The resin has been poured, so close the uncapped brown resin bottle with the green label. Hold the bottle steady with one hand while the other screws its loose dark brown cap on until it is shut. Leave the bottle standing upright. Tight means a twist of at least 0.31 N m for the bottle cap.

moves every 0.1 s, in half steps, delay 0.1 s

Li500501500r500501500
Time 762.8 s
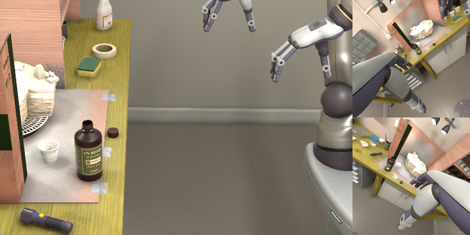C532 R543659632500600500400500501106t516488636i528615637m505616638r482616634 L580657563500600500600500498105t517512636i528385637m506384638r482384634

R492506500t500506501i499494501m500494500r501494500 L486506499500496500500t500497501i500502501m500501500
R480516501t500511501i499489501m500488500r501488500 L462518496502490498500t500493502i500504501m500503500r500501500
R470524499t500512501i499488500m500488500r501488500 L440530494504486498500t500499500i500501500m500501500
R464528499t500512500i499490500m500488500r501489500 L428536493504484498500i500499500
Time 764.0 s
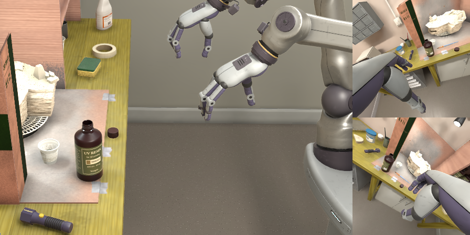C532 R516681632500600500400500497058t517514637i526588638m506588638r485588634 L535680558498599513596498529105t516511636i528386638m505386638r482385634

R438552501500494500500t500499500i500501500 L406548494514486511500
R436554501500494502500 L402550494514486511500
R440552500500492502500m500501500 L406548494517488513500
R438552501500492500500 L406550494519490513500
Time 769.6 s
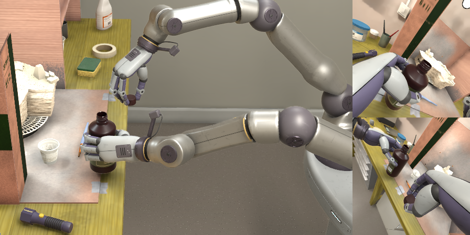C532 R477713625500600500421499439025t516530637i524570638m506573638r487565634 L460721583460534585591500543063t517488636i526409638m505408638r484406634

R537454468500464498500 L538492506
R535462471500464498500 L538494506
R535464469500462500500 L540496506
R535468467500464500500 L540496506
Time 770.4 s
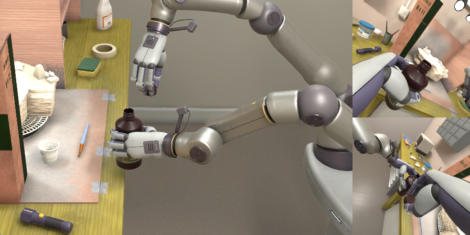C532 R492697610500600500464500407025t516530637i524570638m505573638r487565634 L478720585460534585590500543063t517488636i526409638m506408638r484406634

R538482458500464498500 L556498510
R540484452500464500500 L564498509
R540488450500466500500 L569500511
R540490448500472500500t503521494 L571500513
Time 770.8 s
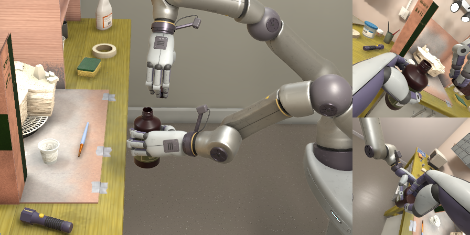C532 R501694600499600500491500400025t516530637i524570638m506573638r487565634 L492720588460534585590500543063t516488636i526409638m506408638r484406634

R536494451500478498500 L571502511
R530498459500486498500 L562502509
R525502467500492500500t502518495i499488496m500492497 L552502508
R519502475500496500500t501515496i499490497m500493497 L540500506
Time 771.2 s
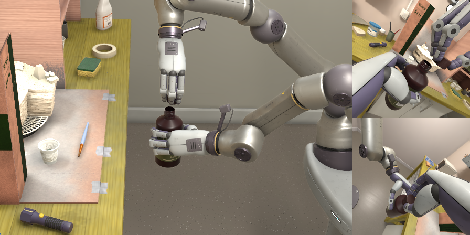C532 R507693592500600500502500400025t517530637i524570638m506572638r487565634 L504720590459534585590500543063t516488636i526409638m505408638r484406634

R511502482 L528498505
hold
R502500498
L500498500
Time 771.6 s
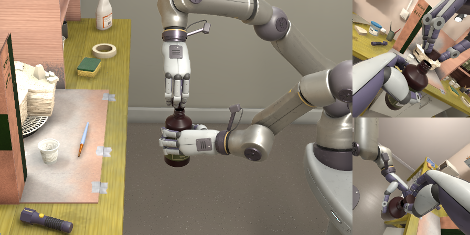C532 R509694589500600500503500400025t517529637i524570638m506572638r487565634 L509720591460534585590500543063t516488636i526409638m505408638r484406634

hold
R500500500
R502504502
R504508504
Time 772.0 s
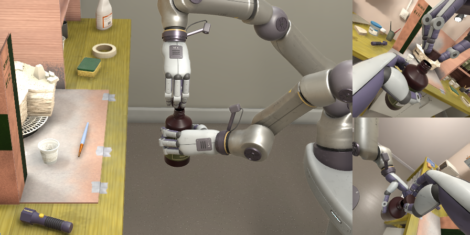C532 R509694589500600500503500400025t517529637i524570638m505572638r487565634 L509720591460534585590500543063t516488636i526409638m506408638r484406634

R504508504
R504508504
R504510504500498500500
R502512504 Lt503478497
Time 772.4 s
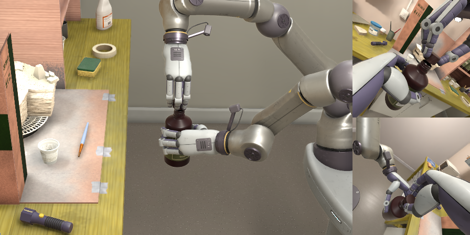C532 R510696590500600500504500400025t517529637i524570638m505572638r487565634 L509720591460534585590500543063t516488636i526409638m506408638r484406634

R500512502
R500510500
R500510500
R500512500
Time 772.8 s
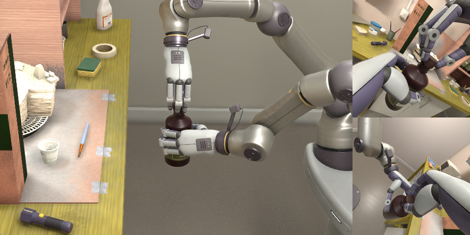C532 R510698590500600500504500400025t517529637i524570638m505572638r487565634 L509720591460534585590500543063t517488636i526409638m506408638r484407634

R500512500
R500512500
R500510500
R500508500t501516496
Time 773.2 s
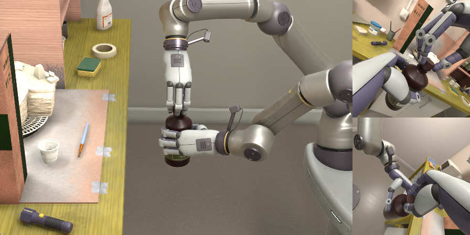C532 R510700590500600500504500400025t517529637i524569638m506572638r487565634 L509721591460534585590500543063t517488636i526409638m506408638r484407634

R500500500t501519495i499489496m500493497 L500498500
Rt501520494i499488496m500492497
hold
hold
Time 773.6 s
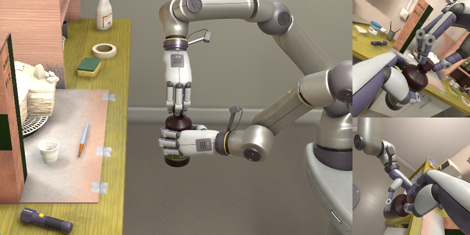C532 R510700590500600500504500400025t517529637i524569638m505572638r487565634 L509721591460534585590500543063t517488636i526409638m506408638r484407634

hold
hold
R500502498500516500500t501518495i499489497
R500502498500536500500t500515497i499491498m500494498
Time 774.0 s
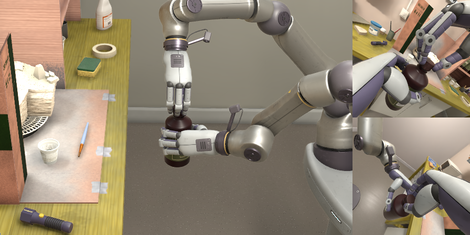C532 R510701590500600500500500400025t517529637i524569638m505572638r487565634 L509721591460534585590500543063t517488636i526409638m506408638r484406634

R500502500500566500500
R498502500500590502500t500516496i499490497m500493498
R500502500500590502500t501519495i499489496m500493497
R498504500500576502500t501521494i499488496m500492497
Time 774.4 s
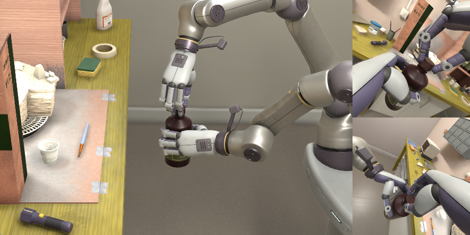C532 R510701590501600500446500416025t516529637i524569638m505572638r487565634 L509721591460534585591500542063t517488636i526409638m505408638r484406634

R498502502502572502500t502522494i499488496
R498502502502570502500
R498502500500570502500
R498502500500572502500
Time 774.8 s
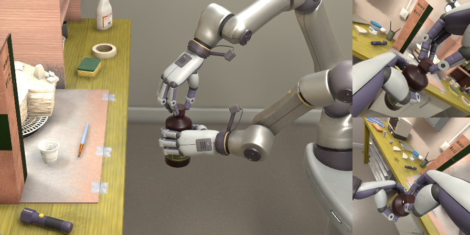C532 R510701590501600500411500454025t517530637i524569638m505572638r487565634 L509721591460534585591500543063t516488636i526409638m505408638r484407634

R498502502502582502500
R498502504502592502500
R498502502502602502500
R498500502502604502500 Lt503477498i500507500
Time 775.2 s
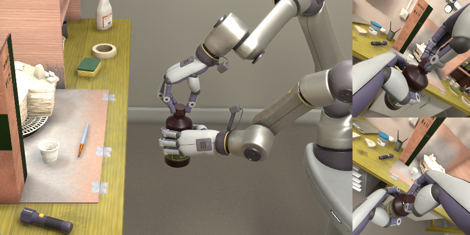C532 R510701590500600499400500509025t517530637i524569638m505572638r487565634 L509721591460534585590500543063t516489636i526410638m506409638r484407634

R500500504502606500500
R502500504502606500500
R502502502502598500500
R504502500502584500500 Lt505476497i500507499m500510498r500504499
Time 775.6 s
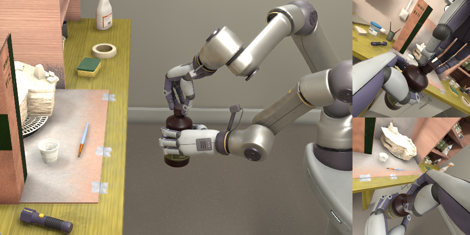C532 R509701590499600499443500582025t517530637i524569638m506572638r487565634 L509720591460534585590501543063t515489637i526410638m506409638r484407634

R504502500502554498500
hold
Rt500521494i499487496m500491497
hold
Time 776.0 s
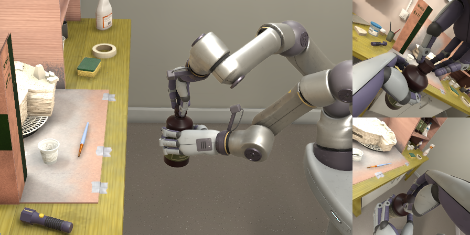C532 R510701590500600500464500593025t518530637i524569638m506572638r487565634 L509720591460534585590501543063t515489636i526411638m506409638r484407633

R500500500500500500500
Lt507476498i500506500r499504500
hold
hold
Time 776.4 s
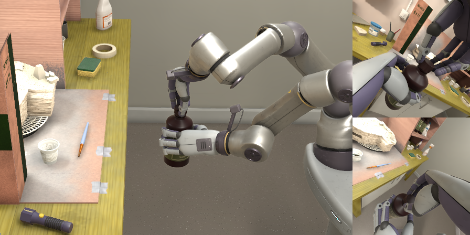C532 R509701590499600500465500594025t518530637i524569638m506572638r487565634 L509720591460534585590501543063t516489637i526410638m505409638r484407633

Rt499520494i499488496m500492497
R502500502500496498500t499510498i500494499m500496499 Lt506466494i500513499m500513498r499505500
R502500502500492498500t500499500i500501500m500501500 Lt506461492i499516498m500514497r500506500
R502502502500488498500r500501500 Lt507460491i499516498r500506500
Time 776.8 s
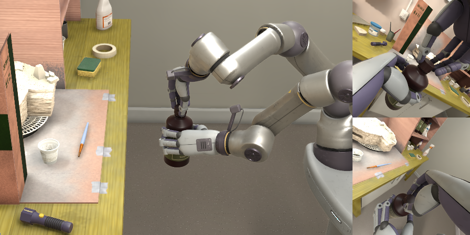C532 R510701590500600500463500593026t518529637i524570639m505573638r487565634 L509720591460534585590501543062t516489637i526411638m506409638r484407633

R502502500500480500500t500499500i500501500m500502500r500502500 Li499515498r499506500
R500500500500450500500t499499500i500502500m500502500r500503500 Lt506461492m500514497r499506500
R500500500500416500500t499497500i500502500m500504500r500504500 Li499516498r499506499
R502500500500400498500t498492499i501510499m500508500r499513500
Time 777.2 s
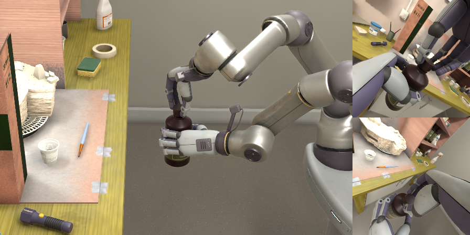C532 R509701590500600500433499574032t518526637i524573639m505576638r487568634 L509720591460534585590500543062t519488637i526410638m505409638r484408634

R502500500500398498500i501510499m500506500r499514500
R502500500498398500500t499497500i501506500 L500500500500500498500
R502500500498398500500i500501500 Lt502462492i499517498m500515497r500506500
R504498500498402500500
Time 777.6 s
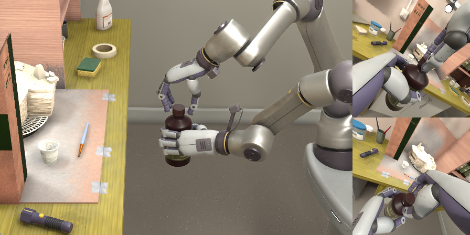C532 R510701590501600500402500519046t517520637i525582638m506581638r485582634 L509721591460534585590500543062t519488637i526410638m506409638r485408633

R504498500498408500500
R502498500498416500500
R502498500498424500500
R502500502500428500500 Lt501462492i499517498r500506500
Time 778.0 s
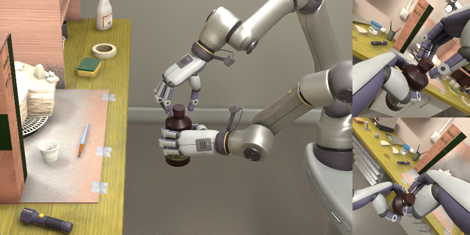C532 R510701590501600500410501456045t517521637i525582638m506581638r485582634 L509721591460534585590499543062t519488637i526410638m506409638r485408634

R502500500500426500500
R502498500498426500500
R502498500498424500500
R500498500498412498500
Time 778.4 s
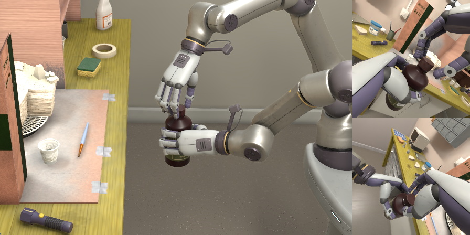C532 R510701590500600500446500416045t517521637i525582638m506581638r485582634 L509721591460534585590499543062t518488637i526410638m506409638r484407634

R500498500500406498500
R500500502500410498500
R502500502500424498500
R500502504500454498500
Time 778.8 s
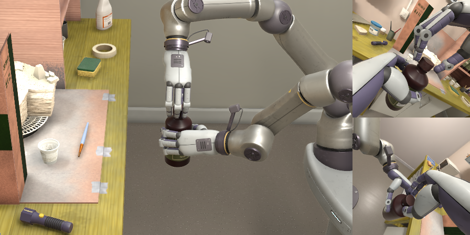C532 R510700590500600500508500400045t517521637i525582638m506581638r485582634 L509721591460534585590499543062t518488637i526410638m506409638r484407634

hold
R502502502 Lt501462492i500517498r500506499
hold
hold
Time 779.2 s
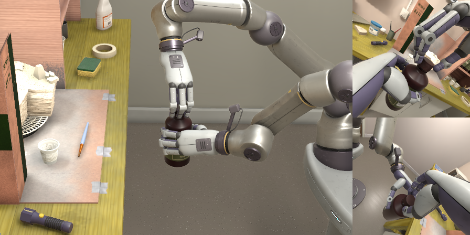C532 R510701590500600500521500402045t517521637i525582638m505581638r485582634 L509721591460534585590499543062t517488637i526410638m505409638r484407634

R500500500500506500500t499504500i500497500m500497500r500496500
R500500500500516500500t499510500i499492500m500491500r501491500
R500500500500542500500t500513500i499488500m500487500r501487500
R500500500500570500500t500502500i500497500m500499500r501494500
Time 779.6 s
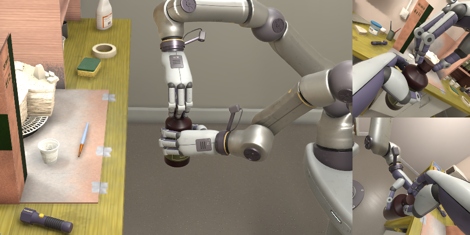C532 R510701590501600500506500400029t516528637i525574638m506574638r486573634 L509721591460534585590499543062t517488637i526410638m505409638r484407634

R502500500500584502500t501506498i500499499m500501499 L502498500
R500502500502590502500t502515495i500496498m500498497 Li500517498r500506500
R500500500502590502500t502523492i499489496m500494497 Li500517498r500506500
R498500500500580502500t501519494i499489497m500493498 Li500517498r500506500
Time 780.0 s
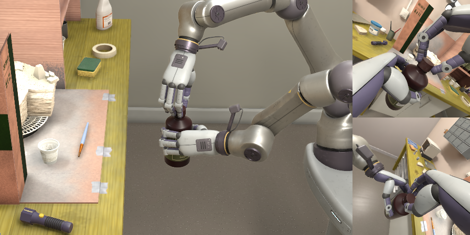C532 R510701590501600501445501417026t517532636i524574637m506575637r486572634 L509721591460534585590499543062t517488637i526410638m505409638r484407634

R498498500500572504500t501519494i499487497m500491498r500498500 Li500517498r500506499
R498498498500570504500 Li500517498r500506499
R498498498500572502500 Li500517498r500506499
R498498500500572502500 Li500517498r500506500
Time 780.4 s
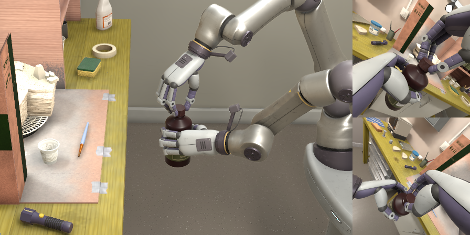C532 R510701590500600500413500450025t517532636i524573638m506574638r487570634 L509721591460534585590499543062t517488637i526410638m506409638r484407633

R498500500500578502500 Li500517498r500506500
R498500500500590502500 Li500517498r500506500
R498498500500600502500 Li500517498r500506500
R498496500500602502500 Li500517498r500506500
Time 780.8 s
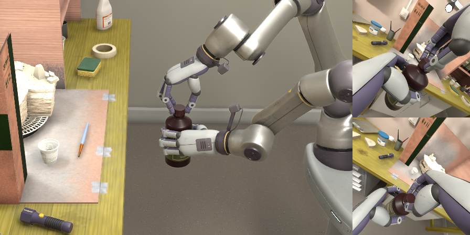C532 R510701590500600500402500520025t517532636i524573638m506574638r487570634 L509721591460535585590499543062t517488637i526410638m505409638r484407633

R498498500500602500500 Li500517498r500506500
R500498500500600500500 Li500517498r500506500
R500498500502594500500 Li500517498r500506500
R502498502502584500500 Li500517498r500506500
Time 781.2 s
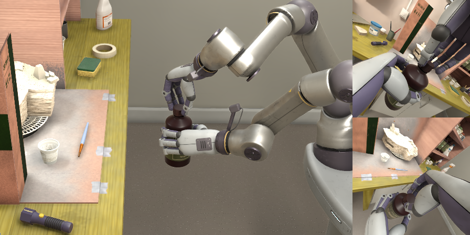C532 R509701590499600500441500581025t517532636i524573638m506574638r487570634 L509720591460535585590500543062t517488637i526410638m506409638r484407634

R502500502500558498500 Li500517498r499506500
R502498502500526498500 Li500516498r499506500
Rt499516495i499490497m500493497 Li500516498r499506500
Rt499514496i499492497m500494497 Li500516498r499506500
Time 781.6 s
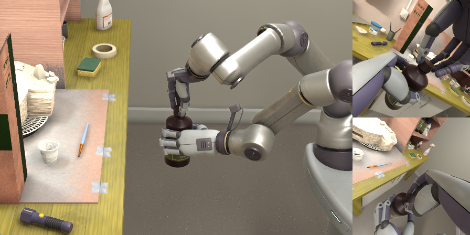C532 R510701590500600500464500593025t517532636i524573638m506574638r487570634 L509720591460535585590500543062t516488637i526410638m506409638r484407634

Rt499515495i499491497m500493497 Li500516498r499506499
R502498500500496500500t500508498i500496499m500497499 Li500516498r499506499
R502496502500494500500t500501500i500500501m500500501 Lt503462492i500516498r499506500
R500496502500492500500t500499500i500501500m500501500r500501500 Li500516498m500516496r499506500
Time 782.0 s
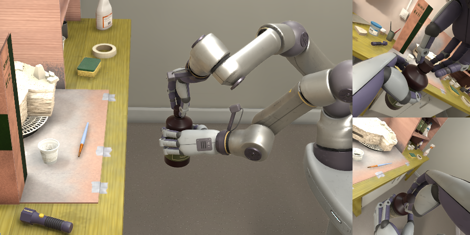C532 R510701590500600500463500593028t517530636i524574638m506575638r487570634 L509720591460535585590500543062t516488637i526410638m506409638r484407633

R500498500500488500500t500499500i500501500m500502500r500502500 Li500516498r499506500
R500498500500464500500t500499500i500502500m500503500r500503500 Li500516498r499506500
R500498500500428498500t500498500i500503500m500504500r500504500 Li500516498r499506500
R500500502500406498500t499493500i501506500m500506500r499511500 Li500516498r499506500
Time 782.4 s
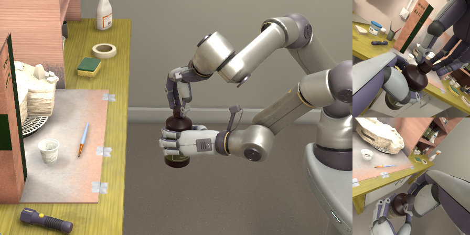C532 R510701590500600500438500579033t518527637i525576638m505578638r486573634 L509721591460535585590500543062t516488637i526410638m505409638r484407634

R500502500500400500500t499492500m500504500 Li500516498r499506500
R502502500498398500500t499494500 Li500516498r499506500
R502502500498398498500t499498500 Lt504462492i500516498r499506499
R502500500498402500500i500501500 Li500516498r499506499
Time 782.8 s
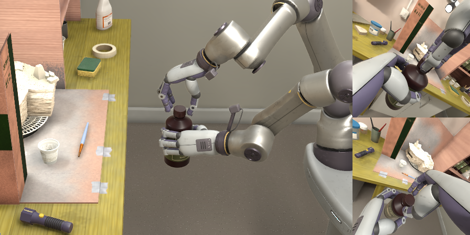C532 R510701590500600501403500525045t517520637i525581638m506582638r485583634 L509721591460534585590499543062t516488637i526410638m505409638r484407634

R502500500498408500500t500501500 Li500516498r499506500
R502500502498416500500 Lt503462492i500517498r499506500
R502500500498422500500 Li500517498r499506500
R502500500498428498500 Li500517498r499506500
